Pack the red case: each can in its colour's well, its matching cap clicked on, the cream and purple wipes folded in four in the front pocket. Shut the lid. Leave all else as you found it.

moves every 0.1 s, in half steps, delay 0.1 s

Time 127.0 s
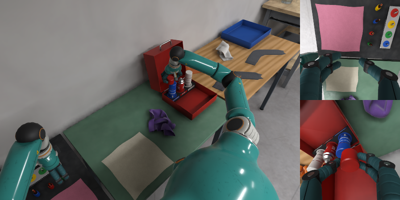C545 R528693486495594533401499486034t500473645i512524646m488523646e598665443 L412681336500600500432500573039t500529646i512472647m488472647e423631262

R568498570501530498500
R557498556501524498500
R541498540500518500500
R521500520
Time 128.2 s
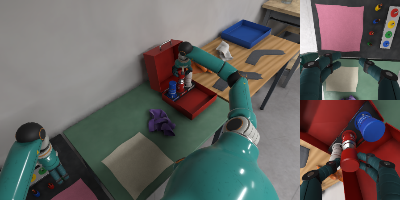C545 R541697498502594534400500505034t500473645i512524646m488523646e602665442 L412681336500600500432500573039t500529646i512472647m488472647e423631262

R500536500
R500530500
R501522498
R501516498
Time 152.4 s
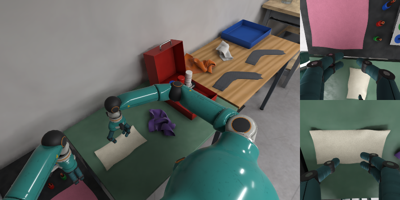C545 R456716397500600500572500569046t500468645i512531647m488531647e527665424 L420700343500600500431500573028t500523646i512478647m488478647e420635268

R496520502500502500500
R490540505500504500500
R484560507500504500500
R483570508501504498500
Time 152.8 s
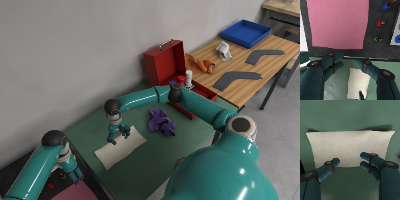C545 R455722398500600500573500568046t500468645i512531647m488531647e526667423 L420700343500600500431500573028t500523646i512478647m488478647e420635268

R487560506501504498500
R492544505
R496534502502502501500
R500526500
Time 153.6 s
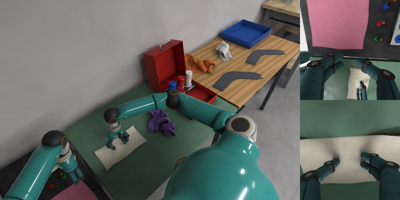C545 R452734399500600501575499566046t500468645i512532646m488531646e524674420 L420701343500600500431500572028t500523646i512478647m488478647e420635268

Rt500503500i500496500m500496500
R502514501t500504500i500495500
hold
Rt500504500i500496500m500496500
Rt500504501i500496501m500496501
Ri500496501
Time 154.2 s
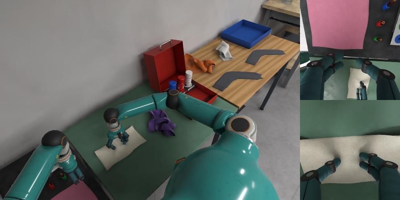C545 R452734399500600501575499566041t500471645i512528646m488528646e524674420 L420701343500600500431500572028t500523646i512478647m488478647e420635268

Rt500504500i500496500m500496500
Rt500505500i500495500m500495500
Rt500505500i500495500m500495500
Ri500495500m500496500
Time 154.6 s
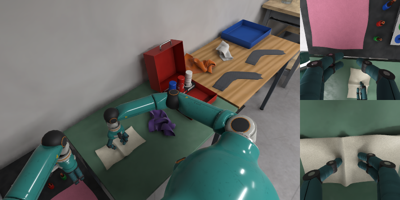C545 R452734399500600501575499566034t500474645i512524646m488525646e524674420 L420700343500600500431500573028t500523646i512478647m488478647e420635268

Rt500504500i500496500m500496500
Rt500504500i500496500m500496500
Ri500496500m500496500
R503514502502500497500t500504501i500496501m500496501
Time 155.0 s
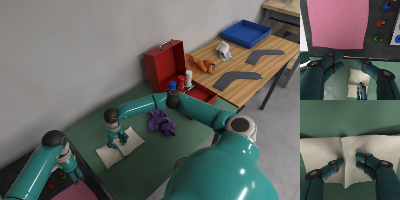C545 R452734399500600501575499566025t500479645i512520646m488520646e524674420 L420700343500600500431500573028t500523646i512478647m488478647e420635268

Ri500496501m500496501
Rt500503500i500496500m500496500
Rt500504500i500494500m500495500
R502516501499500497500t500504500i500494500m500495500
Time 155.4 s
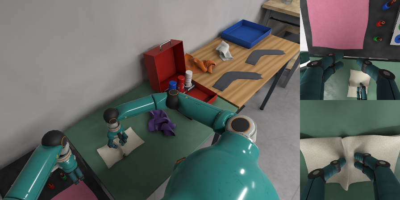C545 R452734399501600502575498566017t500482645i512517647m488516647e524674420 L420700343500600500431500572028t500523646i512478647m488478647e420635268

Rt500499501m500495500
Ri500499499m500494499
R502516501t500499500i500500499m500494499
Rm500494500
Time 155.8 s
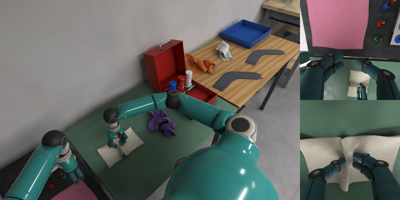C545 R452734399501600502575498566014t500483645i512515647m488512647e523674420 L420700343500600500431500572028t500523646i512478647m488478647e420635268

Rm500497500
Rt500505499i500495499m500496499
Rt500511496i500491497m500493496
Rt500515494i500488496m500489495
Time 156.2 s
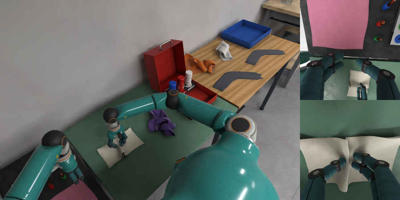C545 R452734399501600501575498566011t500484645i512513646m488510646e523674420 L420700343500600500431500573028t500523646i512478647m488478647e420635268

hold
hold
hold
R503488502
R502464501
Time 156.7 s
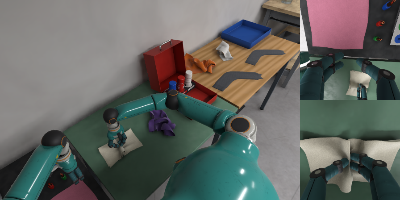C545 R452735399501600501575498566002t500489643i512508644m488506644e523674420 L420700343500600500431500573028t500523646i512478647m488478647e420635268

R500440500t500509497i500495498m500493498
R500430500i500494498
R500436500
R498450499t500509496i500493498m500492497
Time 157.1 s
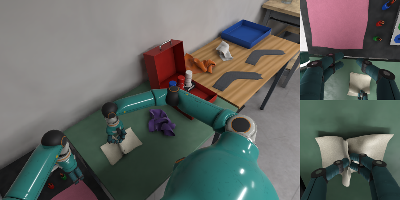C545 R452724399502600502575498566000t500490643i512508644m488505645e523668421 L420700343500600500431500573028t500523646i512478647m488478647e420635268

R500472500t500510496
hold
R500500500i500493497m500492496
Rt500510495i500492497m500491496
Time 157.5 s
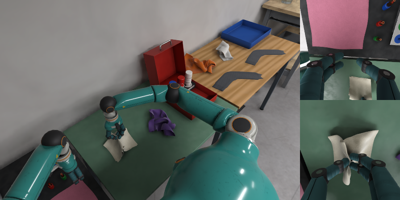C545 R452717399502600502575498566000t500490643i512507645m488505645e523664421 L420700343500600500431500572028t500523646i512478647m488478647e420635268

hold
Rt500510495
hold
hold
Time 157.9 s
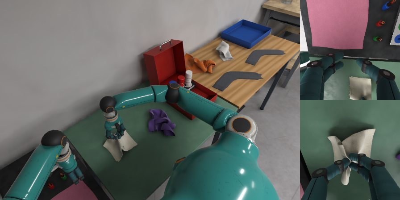C545 R452716399502600502575497566000t500491643i512506645m488505645e523664421 L420700343500600500431500572028t500523646i512478647m488478647e420635268

hold
R502498501
R509480505
R517458510
R528434519
R538420526
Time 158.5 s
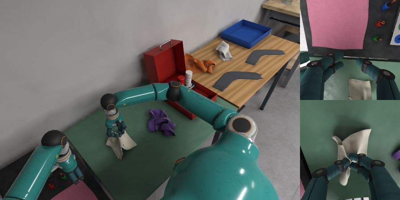C545 R454712400502600502575497566000t500491643i512506645m488505645e525662422 L420700343500600500431500573028t500523646i512478647m488478647e420635268

R552422534e551454536
R568436542e567454544
R580462549498498499500e578472548
R587482553497498501500
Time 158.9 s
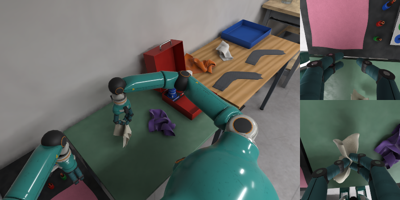C545 R465696408501600502575498566000t500491643i512506645m488505645e535652430 L420700343500600500431500572028t500523646i512478647m488478647e420635268

R591496554
R590498553498498499500
R590502553
R590502555500498500500
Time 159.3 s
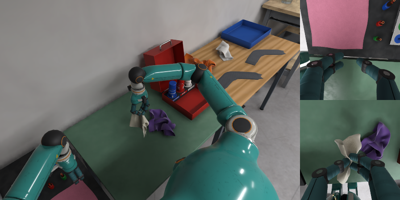C545 R485693420500600501574499567000t500491643i512506645m488505645e556651440 L420700343500600500431500573028t500523646i512478647m488478647e420635268

R590502555
R591502554498498499500
R588506556498498499500
R584514558
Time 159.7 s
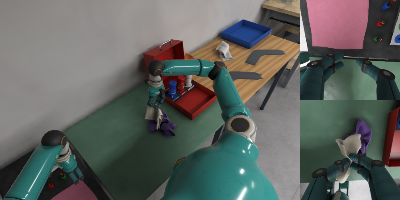C545 R505694432500600500573500568000t500491643i512506645m488505645e578652444 L420700343500600500431500573028t500523646i512478647m488478647e420635268

R576522556
R569528556e576496488
R565530559e566494484 Le503492499
R563532558500498500500
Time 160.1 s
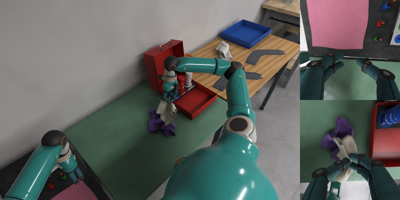C545 R522698445500600500573500569000t500491643i512506645m488505645e597651442 L420701343500600500431500572028t500523646i512478647m488478647e420635268

R562530557499498502500
R559532553498500503500
R556526553497502505500
R557524552495500504500
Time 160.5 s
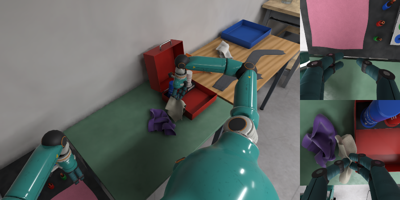C545 R535706458498600498572502569000t500491643i512506645m488505645e609651439 L420701343500600500431500572028t500523646i512478647m488478647e420634268

R556524551494500506500
R555526552496500507500
R554530550497500505500
R550532545497500505500
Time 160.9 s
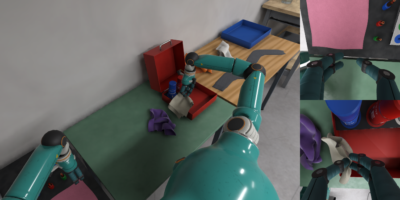C545 R547711469494600494572509569000t500491643i512506645m488505645e616650435 L420700343500600500431500572028t500523646i512478647m488478647e420634268

R547536543497500505500
R545538542497500505500
R543540541495500504500
R543540538495500504500
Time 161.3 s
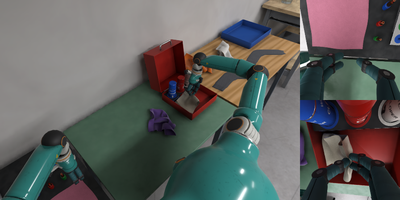C545 R558719479490599491572514568000t500491643i512505645m488504645e619652434 L420700343500600500431500572028t500523646i512478647m488478647e420634268

R540536534497500505500
R535530531498500503500
R530526528498500503500
R526522523498500503500
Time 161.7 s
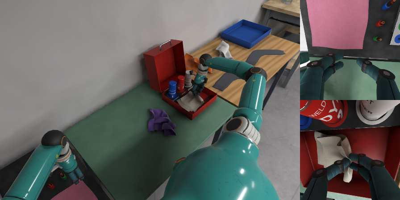C545 R566727487486598487571519568000t500491643i512505645m488504645e618655435 L420700343500600500431500572028t500523646i512478647m488478647e420634268

R515514514
hold
hold
hold
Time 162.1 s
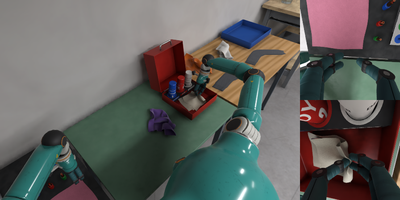C545 R569730490485598486571521568000t500491643i512505645m488504645e617658436 L420700343500600500431500572028t500523646i512478647m488478647e420634268

R502500501501500498500t500508496i500496498m500494497 L513500513500504500500
R504498505503500495500t500497500i500507501m500506501 L525500527500508500500
R504498505504500493500t500484502i500518502m500519502 L538500542500510500500
R504498505505500496500t500480503i500521502m500521502 L546500552500514500500
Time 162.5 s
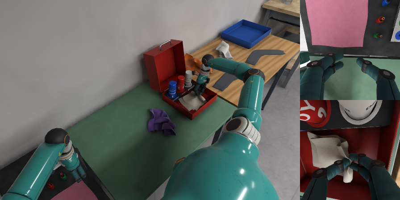C545 R570730491487598487571519568000t500491643i512507645m488505645e617657436 L422700346500600500433500575028t500523646i512478647m488478647e420634271

R504496505505500496500t500483502i500517501m500518501 L552500557500516500500
R505494503506500494500t500492500i500509500 L554500561500516500500
R503482502507500493500 L556500562500516500500e507488570
R502468501508500491500 L555500560502516501500
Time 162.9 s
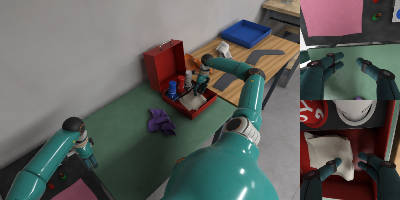C545 R571729492490599491572513569038t500472646i512527647m488526647e618656436 L433701358500600499442501582028t500523646i512478647m488478647e419633285

R498454499509500489500 L555500560502516501500
R493442496512500488500 L554498561501516498500
R482434487507500493500 L555502560501516498500
R473426474502500497500 L555502560500518500500
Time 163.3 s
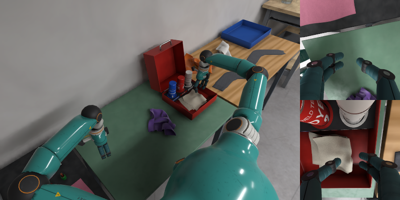C545 R571720491498600499572502569040t500471645i512528646m488528647e619652434 L446700372500600500453500588028t500523646i512478647m488478647e422632301

R462432455 L555504560500518500500
R454448437500496500500 L555510560501516498500e530502570
R449470422498494499500 L553516558501516498500
R444490412497492501500 L553518558502518501500
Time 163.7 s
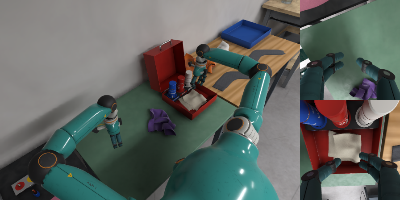C545 R563705482500600501571500570040t500471645i512528646m488528647e621647433 L458702385500600499465501594028t500523646i512478647m488478647e427633317

R443502406497492501500 L553524558502516501500
R445502405499492502500 L553522558503516499500
R445506405499492502500e490498505 L552524557501516498500
R444510407497492501500e481502512 L552526557500516500500
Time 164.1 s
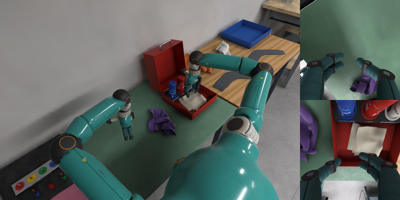C545 R551704461500600501567499574040t500471645i512528646m488528647e621646432 L470706398500600500477500597028t500523646i512478647m488478647e435636332

R445520410497492501500 L552526557502516501500
R448528412497494501500 L552526557502516501500
R448532412498494499500 L552526557500518500500
R449536410500492500500 L553526556501518498500
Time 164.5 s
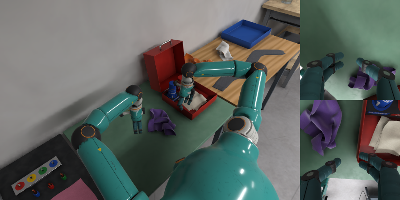C545 R540708441500600500563500578040t500471645i512528646m488528647e615649436 L481712411500600499489501599028t500523646i512478647m488478647e447642345

R450538413499492502500 L549524554503516499500
R451536416497492501500 L546522552502514501500
R460528431497494501500 L538518542502512501500
R470520449499496502500 L527514528502508501500
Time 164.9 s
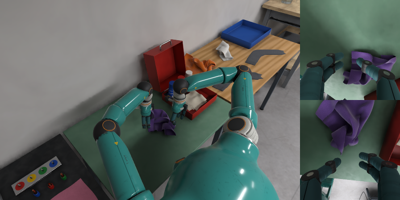C545 R528717420500600500558500582040t500471645i512528646m488528647e598659443 L494718424500600499503501600028t500523646i512478647m488478647e464650357

R483512473500498500500 L514506516
R496504491 L504502505501502498500
Re503492499
L501502498500500500500
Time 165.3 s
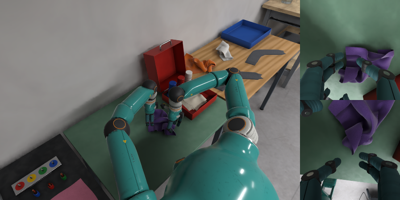C545 R525719415500600500557500582040t500471645i512528646m488528647e595661444 L496719427500600500506500600028t500523646i512478647m488478647e466651358

hold
R499504502 L500504500
R502514501 L499516506500496500500
R503526502 L499532513500494500500
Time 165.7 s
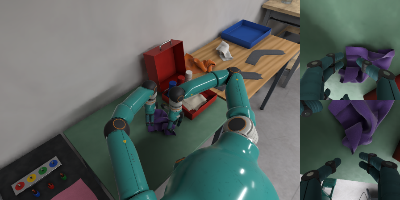C545 R525719415500600500557500582040t500471645i512528646m488528647e595660443 L496720427500600500506500600028t500523646i512478647m488478647e467651358

R506540501 L500548519500492500500
R506546501503500499500 L501556522498492499500
R504540500 L500550516497494501500
R502530501 L499536509
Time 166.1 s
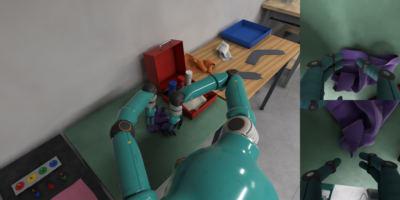C545 R526727415500600500557499582040t500471645i512528646m488528647e596664443 L496729430501600499501501600028t500523646i512478647m488478647e472659361

R502526501 L501528503502498501500
R500524500 L500524500
R500516500 L498514499
hold
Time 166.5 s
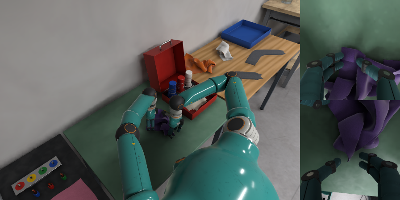C545 R526733415500600501557499582040t500471645i512528646m488528647e596667443 L496736431500600499499501600028t500523645i512478647m488478647e475663362

hold
hold
L500506500502500501500
L500508500504500500500
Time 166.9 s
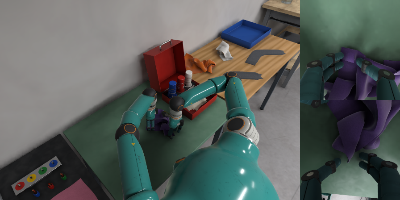C545 R526734415500600501557499582040t500471645i512528646m488528647e596667443 L496736431500600500499500600027t500522645i512478647m488478647e474663362

Lt500502501
L498506499
Lt500503501
hold
Rt500503500i500496500m500495500 Lt500498501i500504500m500504500
Rt500504500i500495500 Lt500496501i500505500m500505500
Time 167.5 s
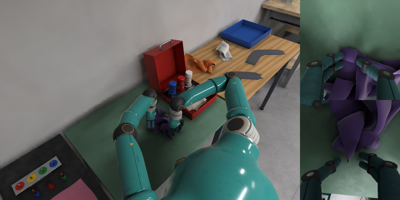C545 R526734415500600501557499582040t500471645i512528646m488528647e596667443 L496736431500600502499498600027t500522645i512478647m488478646e473662361

Rt500504500m500495500 Li500505500
Rt500504500i500495500m500495500 Lt500495500i500505500m500505500
Rt500504500i500495500m500495500 Lt500495500i500505500m500505500
Rt500504500m500495500 Lt500495500i500505500m500505500
